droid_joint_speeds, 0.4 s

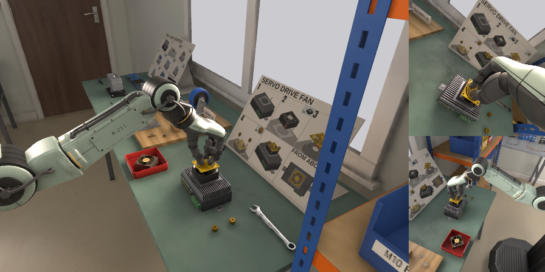R joints 6 7 104 -3 -75 5, 621 -48 126, 0 0 -100, 98 -19 0, 5, tips 19 45 149, 30 67 150, 7 70 150, -13 52 67. Torso joints 730. Camera 185 -560 592, 56 66 -50, 76 -65 0

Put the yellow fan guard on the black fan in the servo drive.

[0.02, -0.01, -0.04, 0.04, 0.04, -0.02, 1.00, 0.000, 0.000, 0.000, 0.000, 0.000, 0.000, 0.000, 0.000, 0.000, 0.000, 0.000, 0.000, 0.000]
